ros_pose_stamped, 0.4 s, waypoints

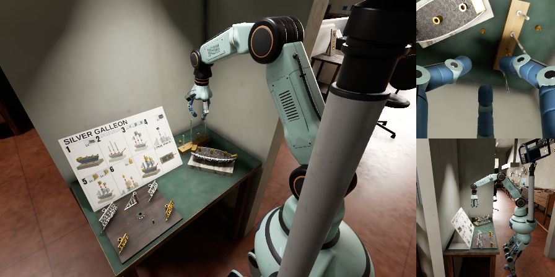R 538 -71 235, 0 0 -100, 95 -31 0, 34, tips 0 -26 147, 22 12 147, -21 12 147. Base. Camera -75 465 705, 58 -56 -60, -67 -74 5
pose: {position: {x: 0.5383, y: -0.0713, z: 0.2355}, orientation: {x: -0.810, y: -0.587, z: 0.000, w: 0.002}}
gripper: {position: 0.0343}
thumb: {thumb_x: 0.0000, thumb_y: -0.0261, thumb_z: 0.1465}
index: {index_x: 0.0216, index_y: 0.0124, index_z: 0.1468}
middle: {middle_x: -0.0213, middle_y: 0.0121, middle_z: 0.1465}
base: {forward: 0.0000, left: 0.0000, turn_left: 0.000}

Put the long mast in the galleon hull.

pose: {position: {x: 0.5944, y: -0.0725, z: 0.2426}, orientation: {x: -0.720, y: -0.694, z: 0.000, w: 0.002}}
gripper: {position: 0.0160}
thumb: {thumb_x: 0.0000, thumb_y: -0.0203, thumb_z: 0.1450}
index: {index_x: 0.0138, index_y: 0.0084, index_z: 0.1443}
middle: {middle_x: -0.0141, middle_y: 0.0083, middle_z: 0.1445}
